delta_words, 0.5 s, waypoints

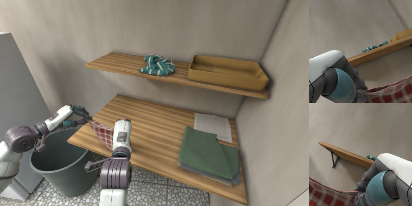R -133 491 490, -9 63 77, 13 -76 64, 0, tips 21 47 154, 31 65 156, 6 64 156. L -329 490 559, 57 62 55, -29 77 -57, 0, tips 23 -47 155, 31 -64 155, 6 -61 154. Base. Camera 1504, 1 57 82, 100 -2 0

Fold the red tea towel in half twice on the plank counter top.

R right 2 up 78 away 5 tipnear 9 tipleft 3t502523492i498483494m501492496 L right 2 up 78 away 5 tipnear 9 tipleft 3t501475491i498515494m500505497 B500500500
